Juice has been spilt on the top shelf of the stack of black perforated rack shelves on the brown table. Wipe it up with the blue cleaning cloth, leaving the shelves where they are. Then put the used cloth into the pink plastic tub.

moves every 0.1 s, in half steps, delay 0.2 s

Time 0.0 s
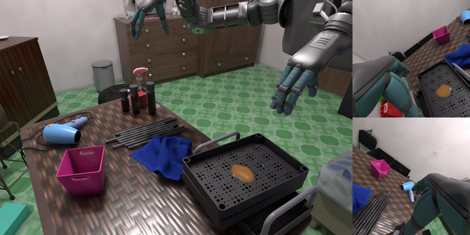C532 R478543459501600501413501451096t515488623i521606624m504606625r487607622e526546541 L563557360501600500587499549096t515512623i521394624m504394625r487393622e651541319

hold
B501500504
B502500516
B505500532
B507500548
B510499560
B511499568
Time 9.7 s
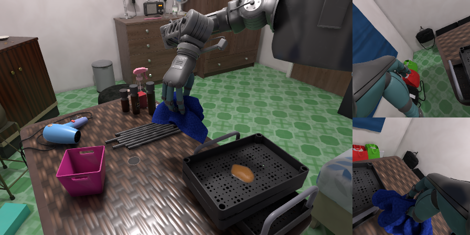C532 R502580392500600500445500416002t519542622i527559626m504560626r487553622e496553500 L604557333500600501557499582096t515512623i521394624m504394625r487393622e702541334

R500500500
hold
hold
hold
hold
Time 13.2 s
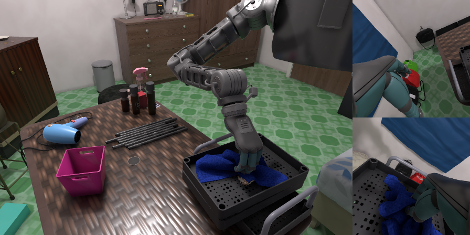C532 R544609364500600500531500405002t517542622i516560626m504558626r487552622e505575471 L604557332500600501557499582096t515512623i521394624m504394625r487393622e702541334

R487500511
R508500518
R527500521
R537502520
R540502515
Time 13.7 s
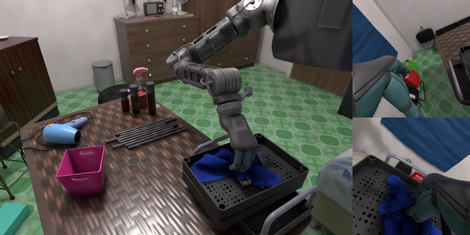C532 R544609367500600500531500405002t517542622i516560626m504558626r487552622e505575474 L604557332500600501557499582096t515512623i521394624m504394625r487393622e702541334

R534500505e503502490
R527500496
R510500485
R497500480
R481500476
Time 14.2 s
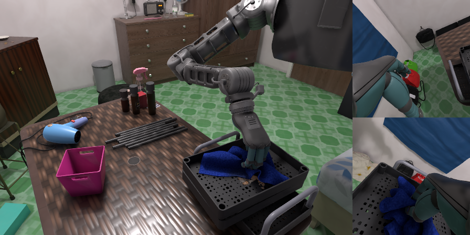C532 R551609368500600500531500405002t517542622i516560626m504558626r487552622e506576472 L604557332500600501557499582096t515512623i521394624m504394625r487393622e702541334

R470498475
R463498480
R460500485
R463500496
R473500504
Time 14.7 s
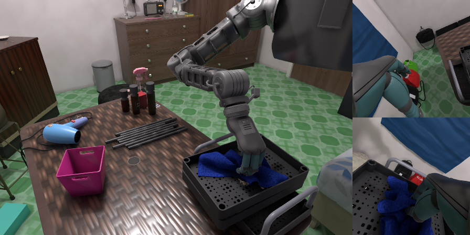C532 R544609363500600500531500405002t517542622i516560626m504558626r487552622e505575469 L604557332500600501557499582096t515512623i521394624m504394625r487393622e702541334

R486500504
hold
R500500500
hold
hold
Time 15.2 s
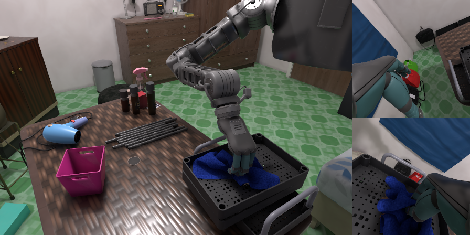C532 R540609363500600500531500405002t517542622i516560626m504558626r487552622e505574471 L604557332500600501557499582096t515512623i521394624m504394625r487393622e702541334

R499500502
R502500508
R508500518
R519502524
R530502525
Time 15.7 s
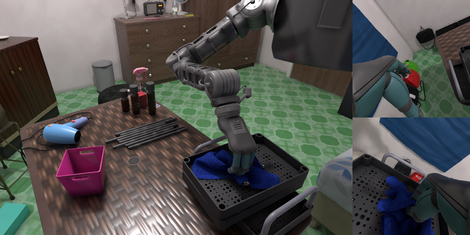C532 R541609365500600500531500405002t517542622i516560626m504558626r487552622e504574472 L604557332500600501557499582096t515512623i521394624m504394625r487393622e702541334

R539500521
R540500515
R536500506
R525500495
R510500485
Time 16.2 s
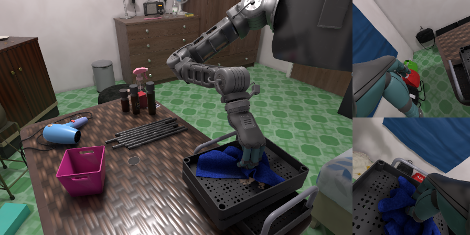C532 R549609369500600500531500405002t517542622i516560626m504558626r487552622e505576474 L604557332500600501557499582096t515512623i521394624m504394625r487393622e702541334

R498500478
R481500476
R469500477
R461498479
R460498485
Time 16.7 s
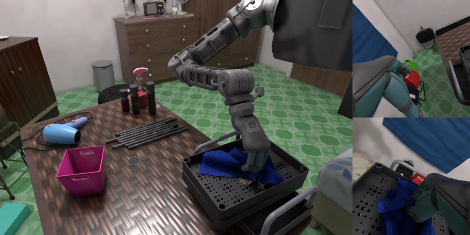C532 R548609364500600500531500405002t517542622i516560626m504558626r487552622e506576470 L604557332500600501557499582096t515512623i521394624m504394625r487393622e702541334

R466500495
R475500505
R488500514
R503500520
R519502524
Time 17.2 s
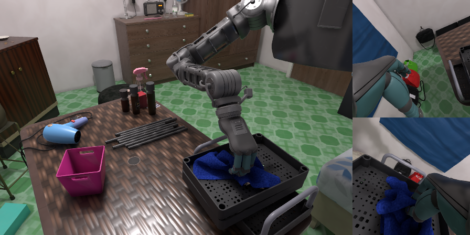C532 R540609364500600500531500405002t517542622i516560626m504558626r487552622e505574471 L604557332500600501557499582096t515512623i521394624m504394625r487393622e702541334

R531502523
R537500520
R540500515
R536500506
R527500496
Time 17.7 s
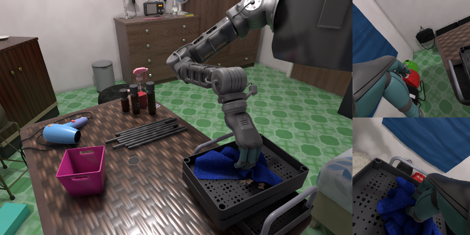C532 R548609369500600499531500405002t517542622i516560626m504558626r487552622e505575474 L604557332500600501557499582096t515512623i521394624m504394625r487393622e702541334

R512500486
R497500480
R481500476
R470500475
R461500479
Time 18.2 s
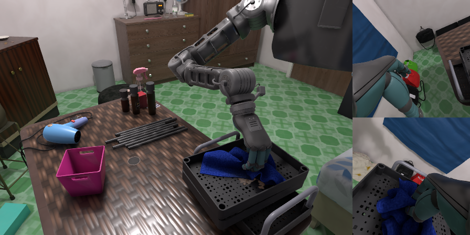C532 R550609366500600500531500405002t517542622i516560626m504558626r487552622e506577470 L604557332500600501557499582096t515512623i521394624m504394625r487393622e702541334

R459498487
R463500496
R475500505
R489500512
R503500520
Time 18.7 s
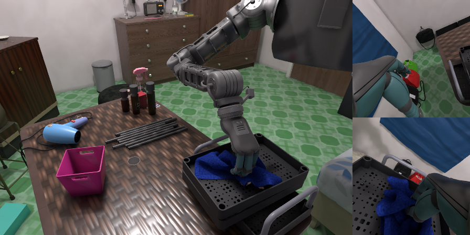C532 R541609363500600500531500405002t517542622i516560626m504558626r487552622e505575471 L604557332500600501557499582096t515512623i521394624m504394625r487393622e702541334

R519502524
R530500525
R537500520
R540500515
R536502506
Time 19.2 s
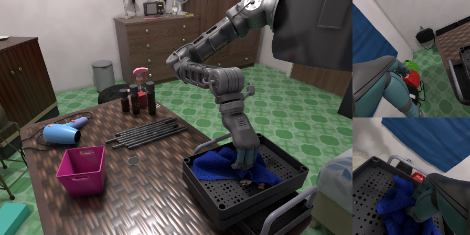C532 R546609368500600500531500405002t517542622i516560626m504558626r487552622e505575474 L604557332500600501557499582096t515512623i521394624m504394625r487393622e702541334

R527500496
R512500486
R496500478
R479500475
R469498477
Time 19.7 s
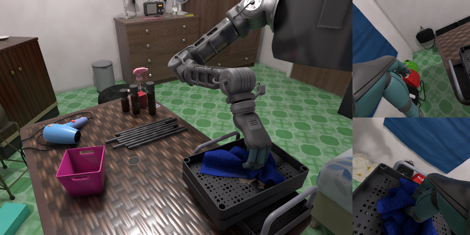C532 R551609367500600500531500405002t517542622i516560626m504558626r487552622e507577471 L604557332500600501557499582096t515512623i521394624m504394625r487393622e702541334

R463498480
R460500485
R466500495
R475500505
R488500514
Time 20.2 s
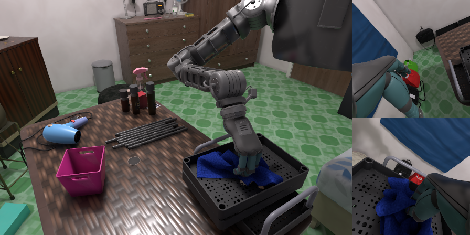C532 R542609362500600500531500405002t517542622i516560626m504558626r487552622e505575470 L604557332500600501557499582096t515512623i521394624m504394625r487393622e702541334

R503502520
R519502524
R530500525
R537500520
R540500515e501502498
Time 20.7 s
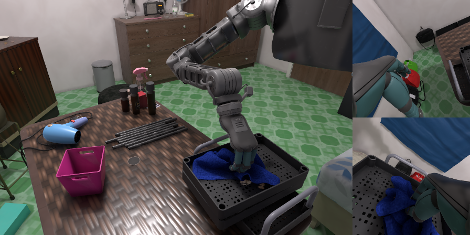C532 R544609367500600500531500405002t517542622i516560626m504558626r487552622e505575474 L604557332500600501557499582096t515512623i521394624m504394625r487393622e702541334

R537500504
R525500495
R510500485
R497500480
R481500476
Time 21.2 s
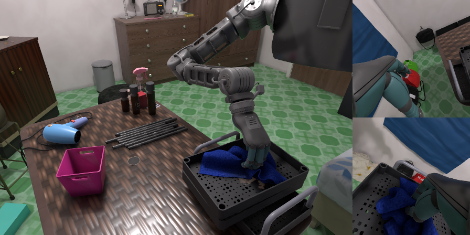C532 R551609368500600500531500405002t517542622i516560626m504558626r487552622e506576472 L604557332500600501557499582096t515512623i521394624m504394625r487393622e702541334

R469500477
R463500480
R462500486
R464500494
R473498504
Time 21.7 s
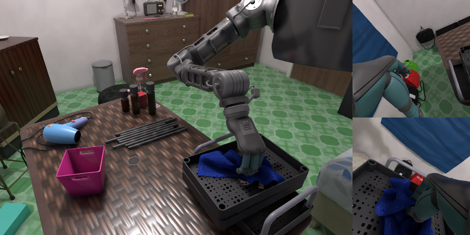C532 R544609363500600500531500405002t517542622i516560626m504558626r487552622e505575469 L604557332500600501557499582096t515512623i521394624m504394625r487393622e702541334

R484500505
hold
hold
hold
R504500509
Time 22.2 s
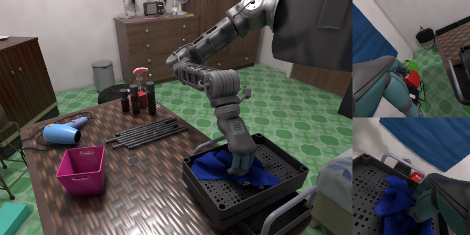C532 R540609363500600500531500405002t517542622i516560626m504558626r487552622e504574471 L604557332500600501557499582096t515512623i521394624m504394625r487393622e702541334

R510500519
R518500526
R530500525
R537500520
R541500513
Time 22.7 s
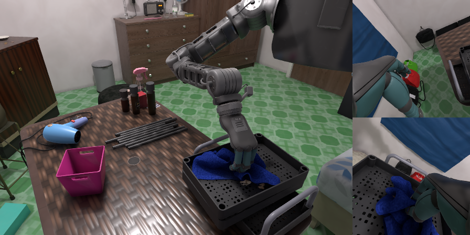C532 R544609367500600500531500405002t517542622i516560626m504558626r487552622e504574474 L604557332500600501557499582096t515512623i521394624m504394625r487393622e702541334

R536502506
R527502496
R510500485
R496498478
R481498476
